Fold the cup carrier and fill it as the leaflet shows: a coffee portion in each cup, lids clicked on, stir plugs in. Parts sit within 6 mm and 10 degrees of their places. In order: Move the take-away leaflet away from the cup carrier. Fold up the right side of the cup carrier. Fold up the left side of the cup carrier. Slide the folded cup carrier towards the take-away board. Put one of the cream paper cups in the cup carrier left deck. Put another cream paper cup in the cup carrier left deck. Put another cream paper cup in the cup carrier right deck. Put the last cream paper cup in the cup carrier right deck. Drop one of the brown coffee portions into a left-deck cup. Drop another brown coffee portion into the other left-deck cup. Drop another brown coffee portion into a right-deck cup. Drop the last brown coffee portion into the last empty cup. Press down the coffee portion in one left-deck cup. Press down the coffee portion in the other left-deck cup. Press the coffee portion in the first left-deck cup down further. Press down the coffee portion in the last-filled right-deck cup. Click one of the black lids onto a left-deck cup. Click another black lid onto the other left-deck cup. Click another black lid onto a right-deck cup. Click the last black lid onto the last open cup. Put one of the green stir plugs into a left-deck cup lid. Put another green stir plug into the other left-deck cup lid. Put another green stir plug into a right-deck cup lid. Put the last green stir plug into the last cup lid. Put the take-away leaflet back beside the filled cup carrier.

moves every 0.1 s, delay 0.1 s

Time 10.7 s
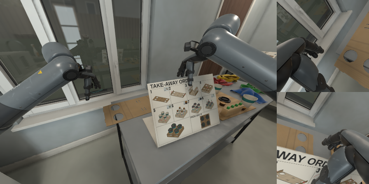C530 R563540357500600500503500600096t517487622i529606624m506607625r482607621e616540276 L443558353500600500497500400096t517513622i529394623m506393625r482393621e388559274 E502530

hold
R500498500 L500498500
R500495500e500495500 L500495500e500495500
R500490500e500490500 L500490500e500490499
R500485499e501485499 L500485499e500485499
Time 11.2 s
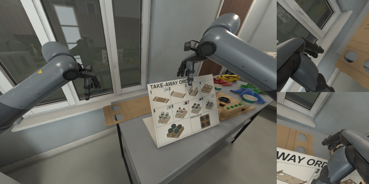C530 R563540357500600500503500600096t517487622i529606624m506607625r482607621e616541276 L443558353500600500497500400096t517513622i529394623m506393625r482393621e388560274 E502530

R500482499e501481499 L500481499e500481500
R500478500e500478500 L500478500e500478500
R500474500e499476501 L500474500e500476501
R500472500e498476502 L500472500e501475502
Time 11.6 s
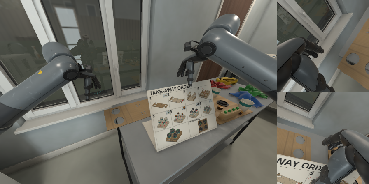C530 R562540357500600500503500600096t517487622i529606624m506607625r482607621e616542276 L443558353500600500497500400096t517513622i529394623m506393625r482393621e388561274 E502530

R500475500e499478501 L500475500e501477501
R500477500e500478500 L500477500e500478500
R500478500e500478500 L500478500e500478500
R500478499e500478500 L500478500e500479500
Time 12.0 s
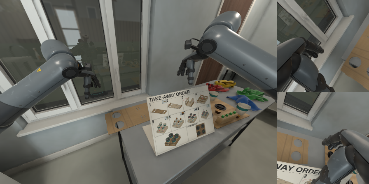C530 R563539357500600500503500600096t517487622i529606624m506607625r482607621e615540277 L443556353500600500497500400096t517513622i529394623m506393625r482393621e389559275 E502530

R500478499e500478500 L500479500e500479500
R500478500e500478500 L500478500e500478499
R500478500e500478500 L500478499e499478499
R500480500e500479499 L500480499e500480499
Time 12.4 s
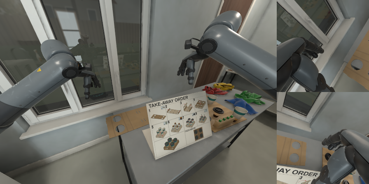C530 R563539357500600500503500600096t517487622i529606624m506607625r482607621e615540277 L443556353500600500497500400096t517513622i529394623m506393625r482393621e389559275 E502530

R500482500e500481500 L500482500e500482500
R500481500e500481500 L500481500e500481500
R500481500e500481500 L500481500e500480500
R500481500e500481500 L500481500e500481500
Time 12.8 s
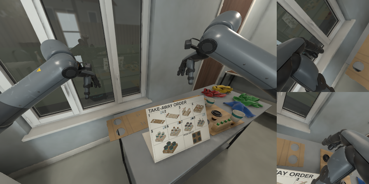C530 R563539357500600500503500600096t517487622i529606624m506607625r482607621e615541277 L443556353500600500497500400096t517513622i529394623m506393625r482393621e389560275 E502530

R500481499e500481500 L500480500e500481500
R500481499e500481500 L500481500e500481500
R500481500e500481500 L500481500e500481500
R500481500e500481500 L500481500e500481500
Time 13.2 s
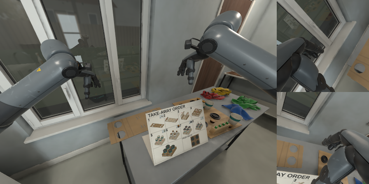C530 R563539357500600500503500600096t517487622i529606624m506607625r482607621e615541277 L443556353500600500497500400096t517513622i529394623m506393625r482393621e389560275 E502530

R500481500e500481500 L500482500e500481500
R500481500e500481500 L500482500e500481499
R500483500e501481499 L500483499e499481498
R500487500e502483498 L500486499e499484498
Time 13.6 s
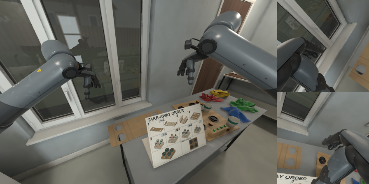C530 R563539357500600500503500600096t517487622i529606624m506607625r482607621e615541277 L443557353500600500497500400096t517513622i529394623m506393625r482393621e389560275 E502530

R500492499e501489499 L500492500e499490499
L500497500
L500499500
R500499501
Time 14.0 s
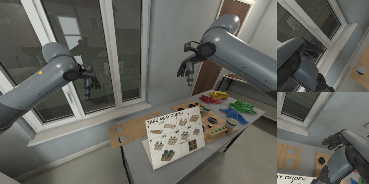C530 R562540357500600500503500600096t517487622i529606623m506607625r482607621e616540276 L443558353500600500497500400096t517513622i529394623m506393625r482393621e388559274 E502530

hold
hold
E502500
E514504
E538511
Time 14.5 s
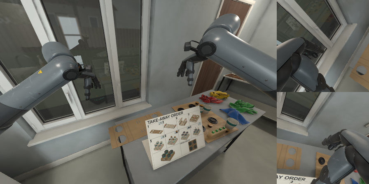C530 R563540357500600500503500600096t517487622i529606623m506607625r482607621e616540276 L444558353500600500497500400096t517513622i529394623m506393625r482393621e388559274 E502530

E569520
E600529
E625536
E644542
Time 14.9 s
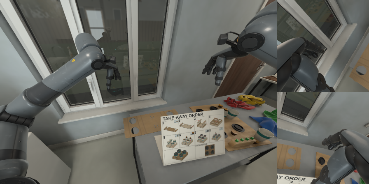C534 R594538339500600500527500596096t517487622i529606624m506607625r482607621e625538247 L477556365500600500472500404096t517513622i529394623m506393625r482393621e404557302 E516534

E655545
E656545
E647542
E630537
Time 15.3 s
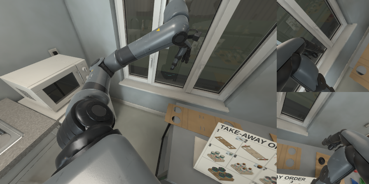C547 R647533252500600501585500553096t517487622i529606623m506607625r482607621e609533163 L578551349500600500415500448096t517513622i529394623m506393625r482393621e482552352 E558546

E605530
E574521
E542512
hold
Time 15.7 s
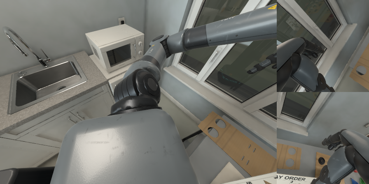C553 R645531194500600500599500514096t517487622i529606624m506607625r482607621e573531128 L621549311500600500401500487096t517513622i529394623m506393625r482393621e534550352 E582553

hold
hold
hold
hold
hold
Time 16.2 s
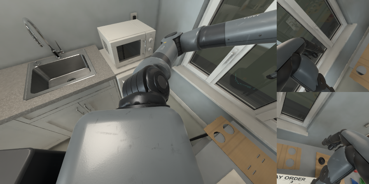C554 R642530185500600500600500507096t517487622i529606624m506607625r482607621e566531124 L626548303500600500400500493096t517513622i529394623m506393625r482393621e542549350 E586554

E498500
E488499
E470498
E448496
E425495
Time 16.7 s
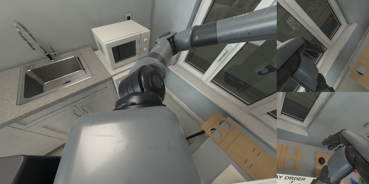C554 R645530195500600500599500514096t517487622i529606623m506607625r482607621e574531129 L621548312500600500401500486096t517513622i529394623m506393625r482393621e533549353 E582554

E402493
E382492
E364491
E348490
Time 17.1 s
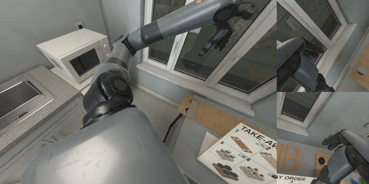C552 R647531257500600501584500555096t517487622i529606623m506607625r482607621e610531167 L575549353500600500416500446096t517513622i529394623m506393625r482393621e479550353 E557552

E335488
E326488
E321487
E319487
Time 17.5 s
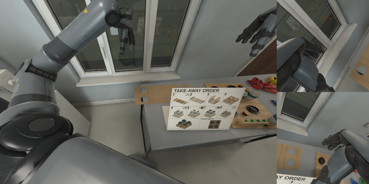C549 R580532352500600500516500599096t517487622i529606624m506607625r482607621e622532265 L462550365500600500483500401096t517513622i529394623m506393625r482393621e396551294 E509549

E321487
E326488
E335489
E347490
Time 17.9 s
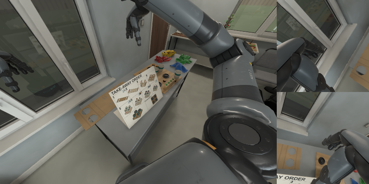C546 R472533369499600500443500582096t517487622i529606623m506607625r482607621e563534336 L379551295500600500557500418096t517513622i529394623m506393625r482393621e381552199 E465546

E363491
E381492
E402493
E424494
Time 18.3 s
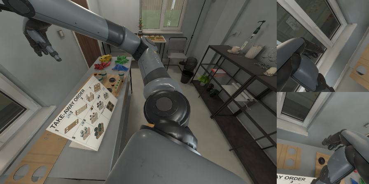C544 R407534335500600500410500544096t517487622i529606623m506607625r482607621e503534351 L362552225500600500590500456096t517513622i529394623m506393625r482393621e411553142 E436544

E449496
hold
hold
hold
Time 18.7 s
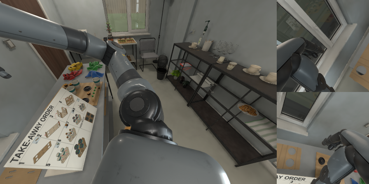C543 R386535311500600500403500523096t517487622i529606624m506607625r482607621e476535347 L365552194500600500597500477096t517513622i529394623m506393625r482393621e432554124 E423543

hold
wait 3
E503500
E518501
E545503
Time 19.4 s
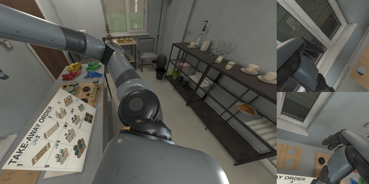C543 R386535311500600500403500523096t517487622i529606624m506607625r482607621e476535347 L365552194500600500597500477096t517513622i529394623m506393625r482393621e432554124 E423543

E577506
E608508
E632510
E647511
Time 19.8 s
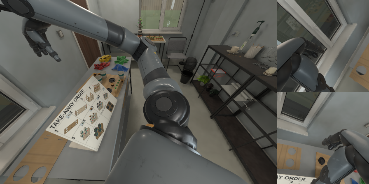C545 R431534353499600500421500561096t517487622i529606624m506607625r482607621e528534348 L364552254500600500579500439096t517513622i529394623m506393625r482393621e396553163 E448545

E652511
E647511
E632510
E608508
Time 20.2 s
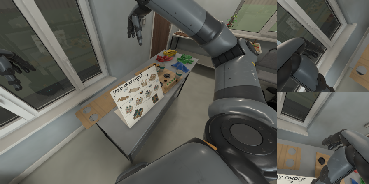C548 R521533372499600500473500596096t517487622i529606623m506607625r482607621e596533310 L409551334500600500526500403096t517513622i529394623m506393625r482393621e379552242 E485548

E576506
E543503
hold
hold
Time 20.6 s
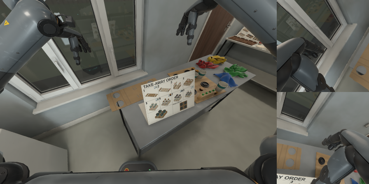C549 R557532364500600500499500600096t517487622i529606624m506607625r482607621e614533285 L438550355500600500501500400096t517513622i529394623m506393625r482393621e386551274 E499549

hold
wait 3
B500500499
B499500495
B496500488
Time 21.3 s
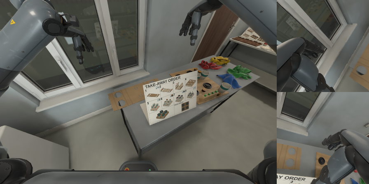C549 R559532363500600500500500600096t517487622i529606624m506607625r482607621e614533283 L440550356500600500500500400096t517513622i529394623m506393625r482393621e387551275 E500549

B494500479
R502499498 B492500472
R503499498 B490500465
L502499500 B488500458
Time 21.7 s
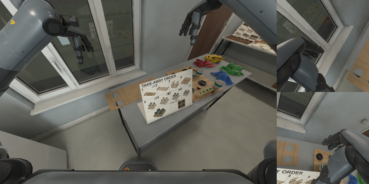C549 R559532363500600500500500600096t517487622i529606623m506607625r482607621e616533281 L440550356500600500500500400096t517513622i529394623m506393625r482393621e388551276 E500549

B486501452
R501500499 B484501446
B482501441
L501499498 B481501437
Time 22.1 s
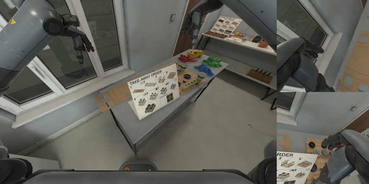C549 R559533363500600500500500600096t517487622i529606623m506607625r482607621e615533283 L440550356500600500500500400096t517513622i529394623m506393625r482393621e387551275 E500549

B480501432
B478502427
R500499499 L500500500 B477502423
R501499498 L501500499 B477502421
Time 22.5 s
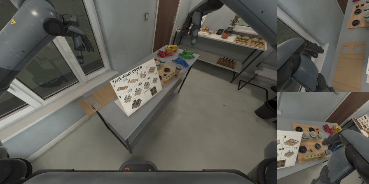C549 R559533363500600500500500600096t517487622i529606623m506607625r482607621e617533278 L440550356500600500500500400096t517513622i529394623m506393625r482393621e389551277 E500549

B476502420
B475502419
B475502418
B476502418
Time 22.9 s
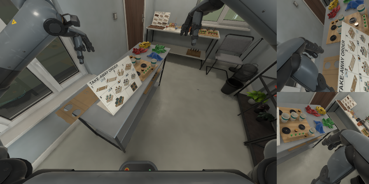C549 R560532363499600500500500600096t517487622i529606623m506607625r482607621e615533282 L441550356500600500500500400096t517513622i529394623m506393625r482393621e387551275 E500549

B476502419
B476502421
B477502423
B478502425
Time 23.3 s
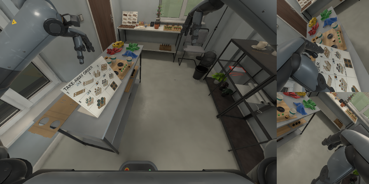C549 R560532363499600500500500600096t517487622i529606623m506607625r482607621e615533283 L441550356500600500500500400096t517513622i529394623m506393625r482393621e387551275 E500549

B479502429
B480502433
B481502438
R498500500 L498500500 B482501443
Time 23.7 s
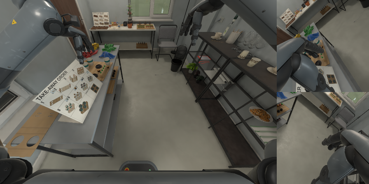C549 R560532363499600500500500600096t517487622i529606623m506607625r482607621e615533283 L441550356500600500500500400096t517513622i529394623m506393625r482393621e387551276 E500549

B484501449
B486501454
B488501459
R499500501 B490501466
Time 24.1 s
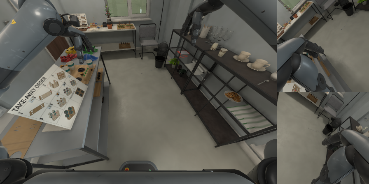C549 R559532363499600500500500600096t517487622i529606623m506607625r482607621e615533283 L440550356500600500500500400096t517513622i529394623m506393625r482393621e387551276 E500549

B493501473
R499500501 L499500500 B495501481
L498500500 B497501488
R498500501
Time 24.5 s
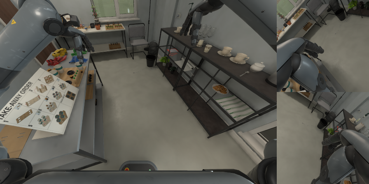C549 R559532363499600500500500600096t517487622i529606623m506607625r482607621e614533283 L440550356500600500500500400096t517513622i529394623m506393625r482393621e387551276 E500549

R498500501 B503501499
B510501500
B517501500
B524501499
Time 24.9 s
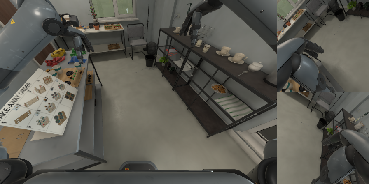C549 R559532363500600501500499600096t517487622i529606623m506607625r482607621e614533284 L440550356500600500500500400096t517513622i529394623m506393625r482393621e387551276 E500549

L500502504 B531500498
B537500497
B542500499
B547500501
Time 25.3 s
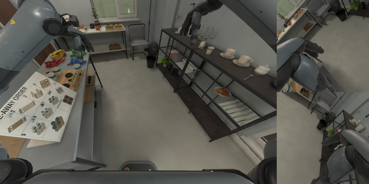C549 R559532363500600500500500600096t517487622i529606623m506607625r482607621e615533284 L440550356500600500500500400096t517513622i529394623m506393625r482393621e387551276 E500549

B552500502
B557500503
B561500504
B563500504
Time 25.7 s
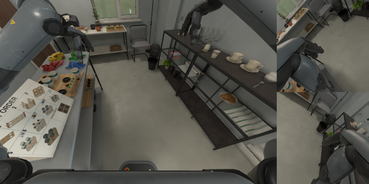C549 R559532363500600501500499600096t517487622i529606623m506607625r482607621e614533284 L440550356500600500500500400096t517513622i529394623m506393625r482393621e387552276 E500549

B565500505
B567500506
B567500506
B567500506
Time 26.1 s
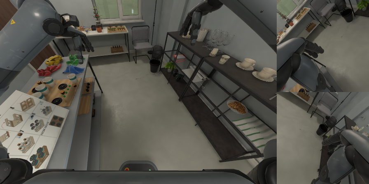C549 R559532363500600500500500600096t517487622i529606623m506607625r482607621e614533283 L440550356500600500500500400096t517513622i529394623m506393625r482393621e387551275 E500549

B566500507
B565500507
B562500507
B559500507
